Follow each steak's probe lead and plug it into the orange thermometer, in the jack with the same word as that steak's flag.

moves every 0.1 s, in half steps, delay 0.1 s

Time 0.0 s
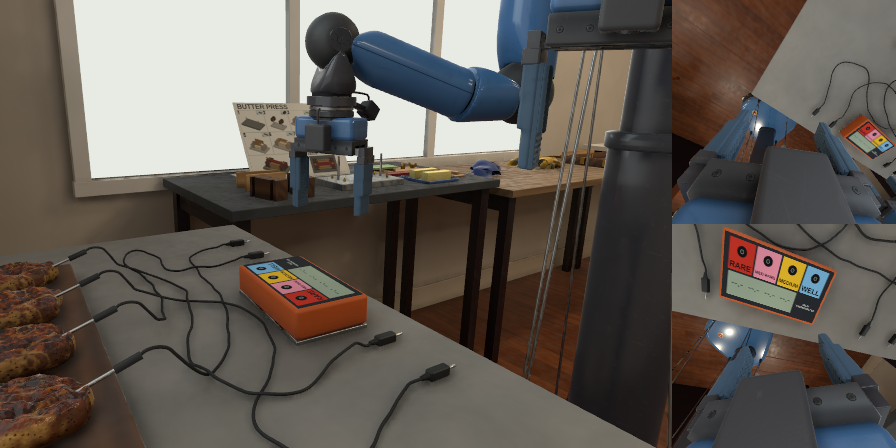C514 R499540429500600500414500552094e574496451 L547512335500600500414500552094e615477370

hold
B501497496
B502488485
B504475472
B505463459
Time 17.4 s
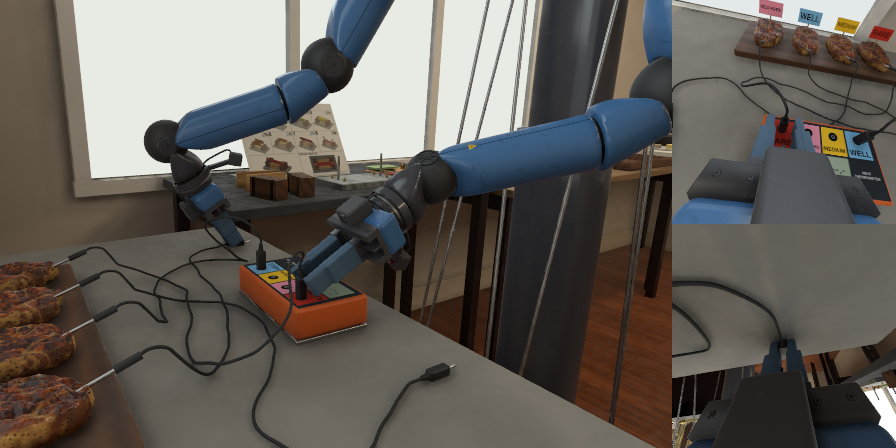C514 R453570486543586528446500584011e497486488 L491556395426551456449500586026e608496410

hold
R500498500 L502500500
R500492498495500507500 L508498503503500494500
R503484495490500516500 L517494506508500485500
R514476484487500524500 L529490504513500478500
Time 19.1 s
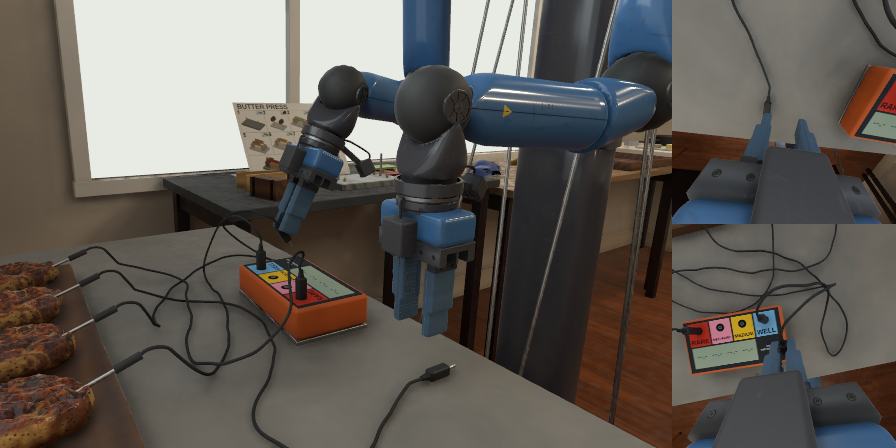C514 R483550431459588478448498586011e548495512 L525560373505600505447499585036e595496408

R527498387472500544500 L519514475521500463500
R513502403472500542500 L510510486514500472500
R500506427475500538500 L505506495509500481500
R492508455482498529500 L502504500505500489500
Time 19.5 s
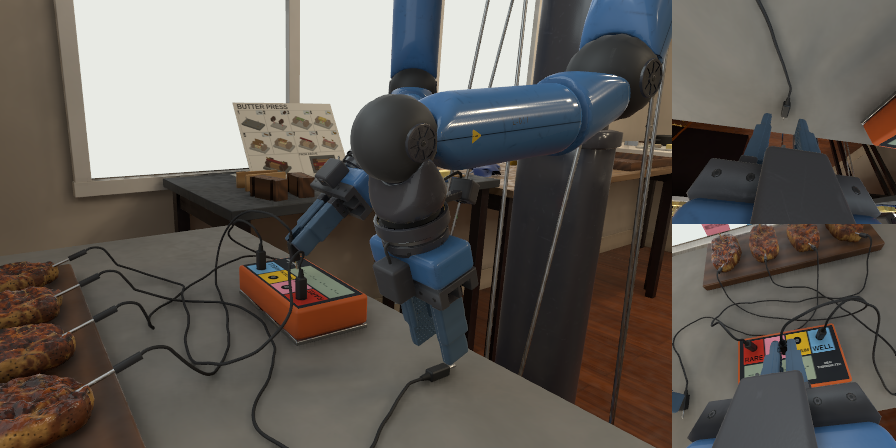C514 R487550407432562461450499587011e540496507 L529564368531593520447499585036e578492397

R489506475487498520500 L502500500501500496500
R492504489492500513500
R497502496 L500500502
hold
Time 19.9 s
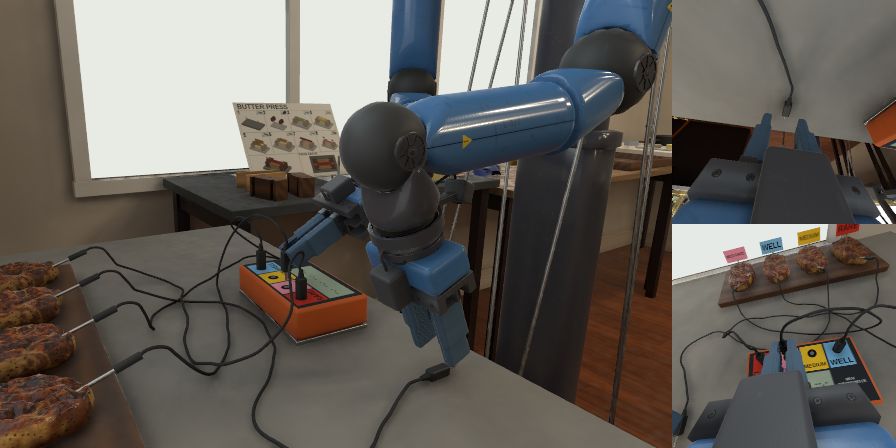C514 R485551404426551456449500586011e539496505 L529564368533592521447500585036e576492396

hold
hold
R502504500 L498508498503500495500
R502508500502500498500 L496518499505500491500
R500512500 L494524499506500487500
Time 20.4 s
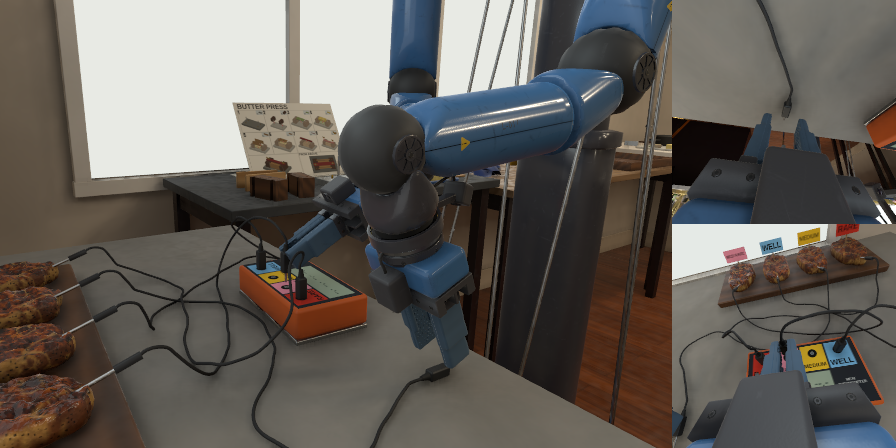C514 R486551404426551457449500586011e539496504 L529565368534591522447499585036e575491395

R500514500 L494524501508500487500
R500518500 L496518499507498491500
R500522500 L498512500503498494500
R500524500
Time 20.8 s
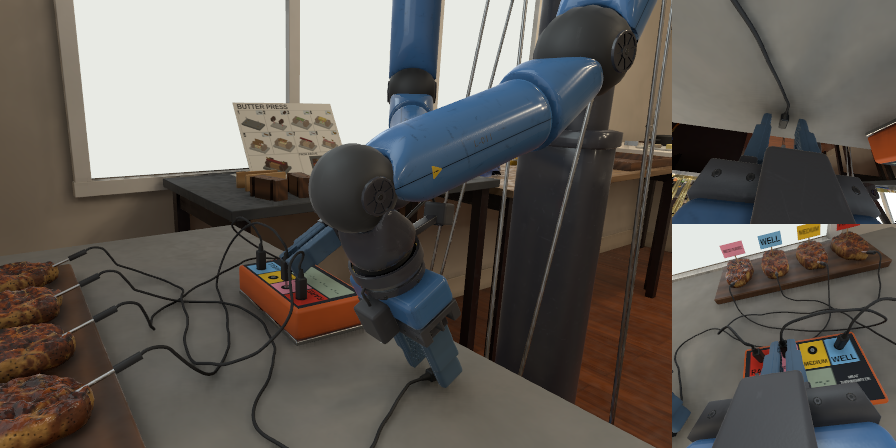C514 R486555404426552457450500586011e539496503 L528570368542586528446500584036e565485389

R500526500501498496500
R500528500503498494500
R500530500505500493500
R500534500505500491500
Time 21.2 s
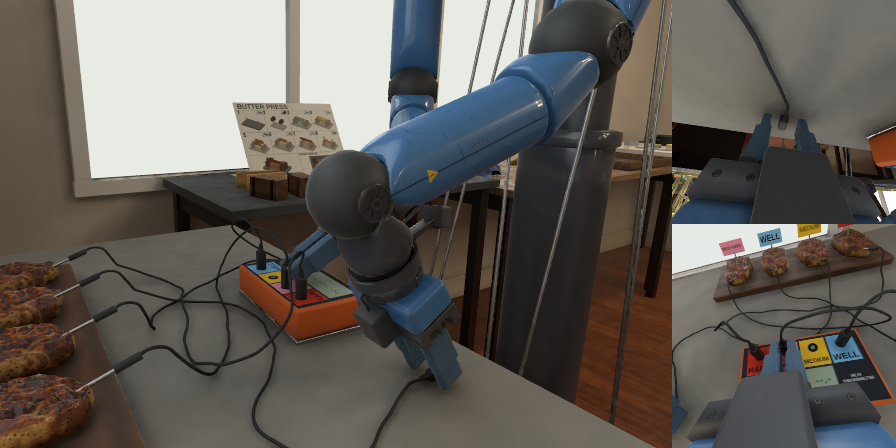C514 R486557404426551456449500586011e539496502 L528570369543586527446500584036e564485389

hold
R500524502505498491500
R500512500503498494500
R500504500503498495500
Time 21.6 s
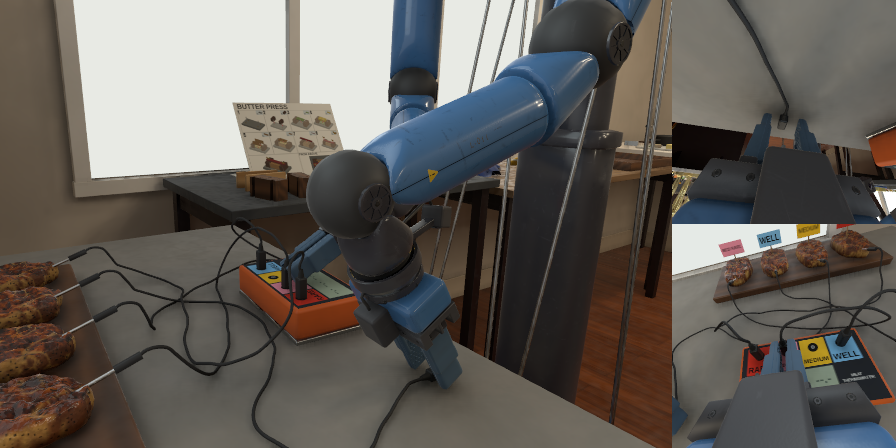C514 R486557404426551457449500586011e539496502 L528570368543586527446500584036e564485389

R500500500502500498500
R500498500
hold
hold
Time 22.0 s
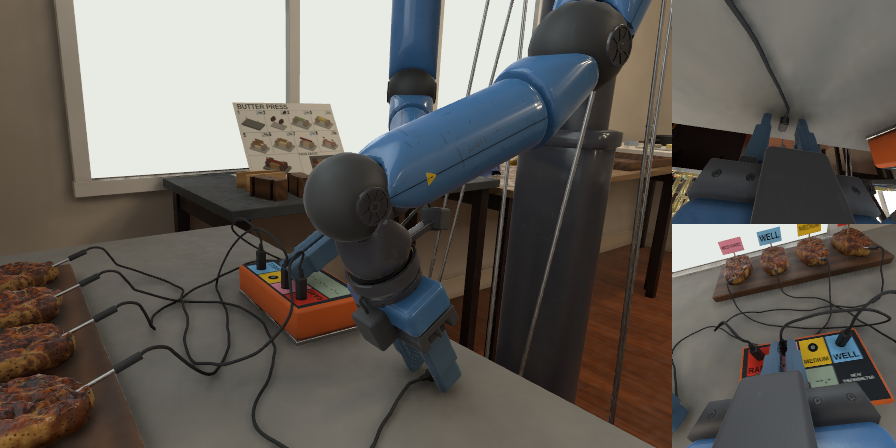C514 R486557404426552457449500586011e539497503 L528570368543586528446500584036e565486389

hold
R500498500500500500515 L500500500500500500464
hold
hold
hold
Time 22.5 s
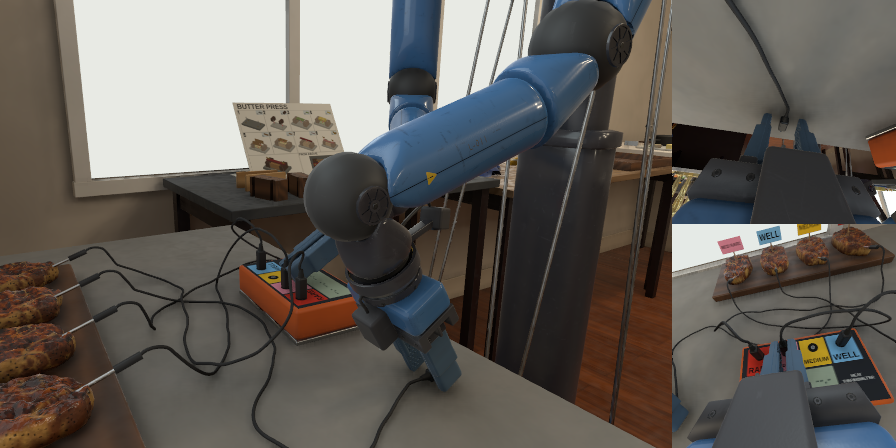C514 R485556404427552457449500586019e539496503 L528570368543586528446500584036e564485389

hold
hold
hold
hold
R502498502
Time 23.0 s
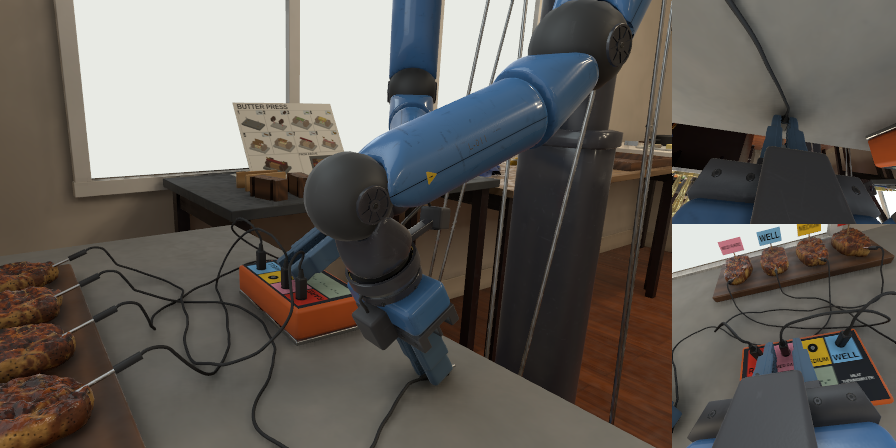C514 R485556404426552457449500586026e539496503 L528570368543586528446500584011e564485389

R512492511 L500492500497502506500
R519484522502500498500 L497482505492502515500
R518472540503498495500 L494472515487502526500
R514464557503500495500 L489464526484504532500
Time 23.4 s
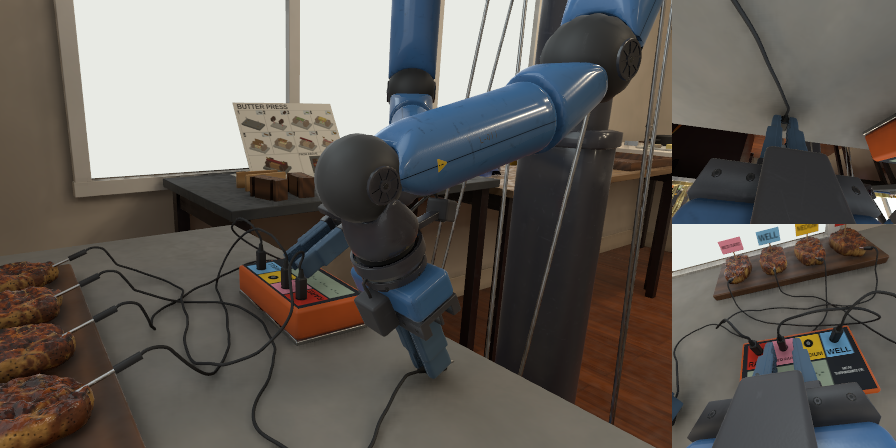C514 R488554407427554457449500586026e539496506 L527568369536590523447499585011e569488392

R504458572501500496500 L480456543479504539500
R491454584503500494500 L464450560476504546500
R480454592503500494500 L450450576475504550500
R472456593503500495500 L441452587475504552500
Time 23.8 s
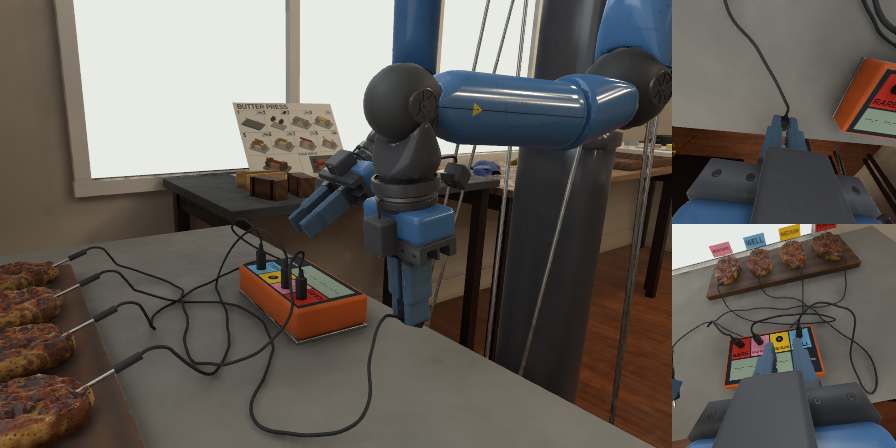C514 R488544424430558458449500586026e543493522 L521557379506600506450498587011e588495405

R466460591503500495500 L434458590477504552500
R464462592503502494540 L428464593477506552500
R465468582505502493540 L423472587475506552500
R467478569505500495540 L422480581475504554500
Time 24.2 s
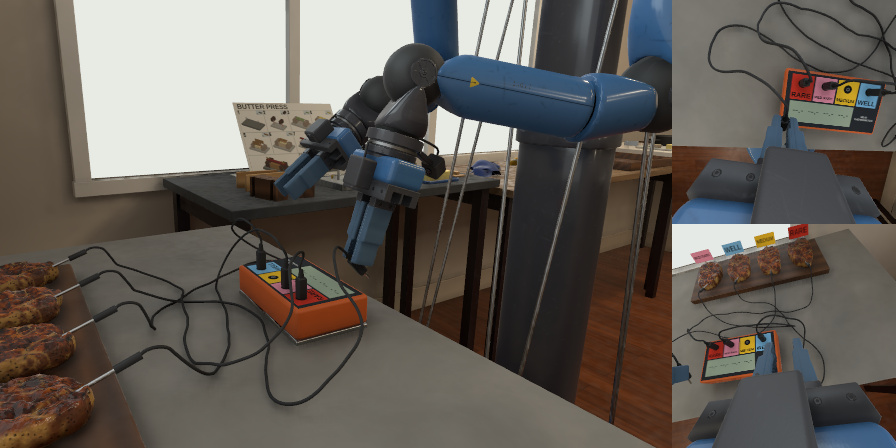C514 R480535445433563460449500586026e559487535 L506549399468594486454498589011e603496411

R473488552503500495540 L421492569475504554500
R481498535503500495540 L421502555475506552500
R489504520504500497536 L431510538478506547500
L442516520481506541500
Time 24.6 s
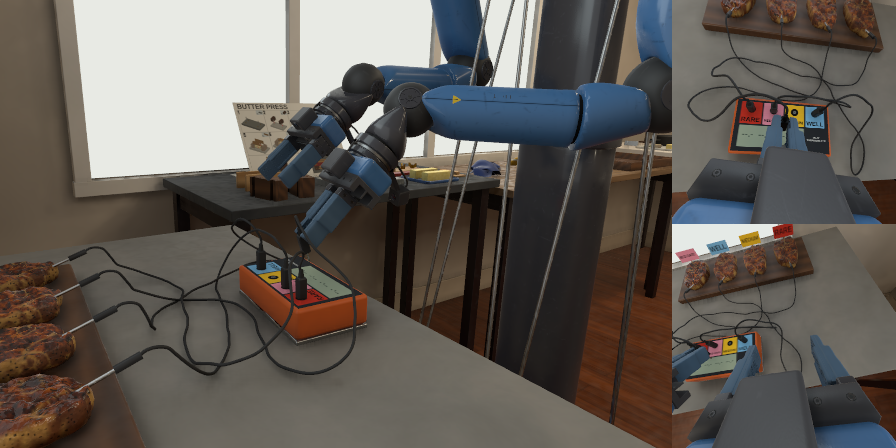C514 R475533455436566462449500586080e573484528 L489547412435570471458499591011e604496411

L458518506484504530500
R500500500 L474516500489504522500
L488510498494502513500
hold
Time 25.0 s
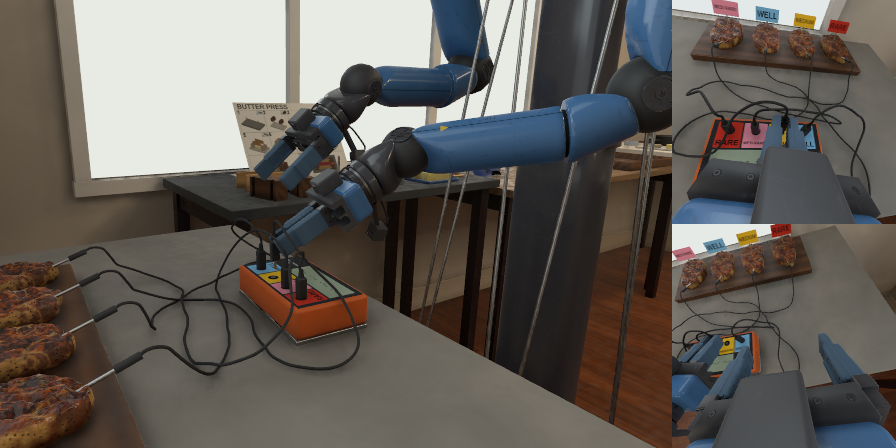C514 R474534455436567462449499586094e574484527 L481551413422552466460500592011e600496411

hold
L500506500
L498512500
L498514500
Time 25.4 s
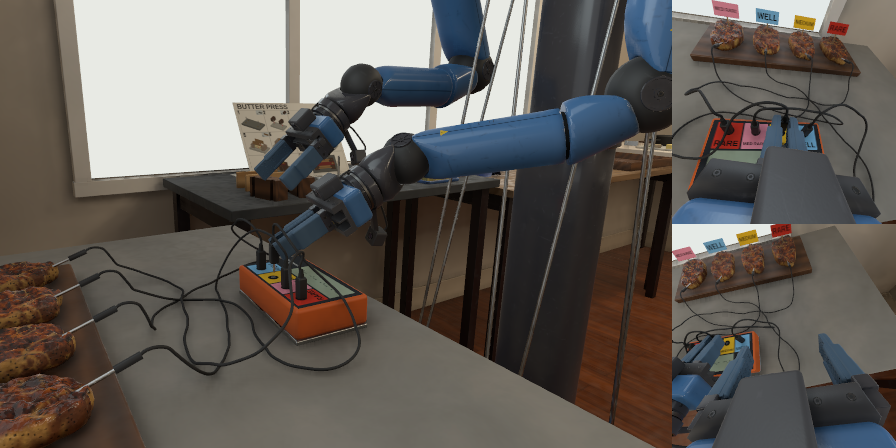C514 R475534455436567462449499586094e574484527 L480552413421551466460500592011e600496412

L500514500
L500518500
L500522502
L500526500502500498500
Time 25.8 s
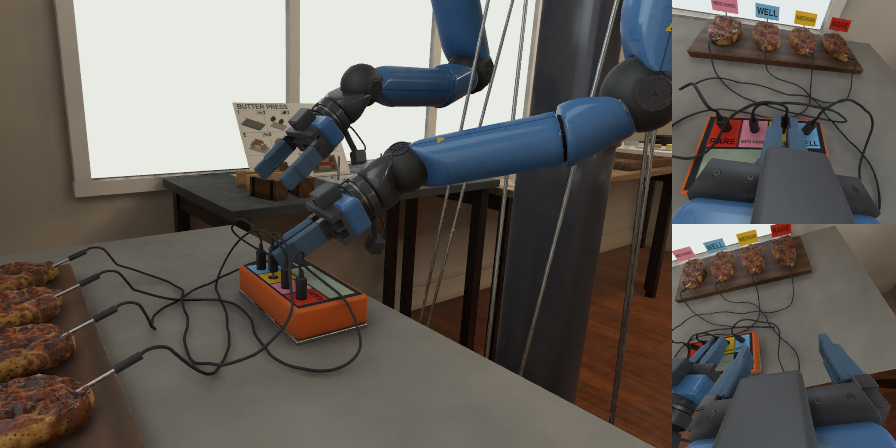C514 R475534455435567462449499586094e574484527 L480555413421550465460500592011e598496412

L500528500503500495500
L500532500505500493500
L502532500503500492500
L502536500
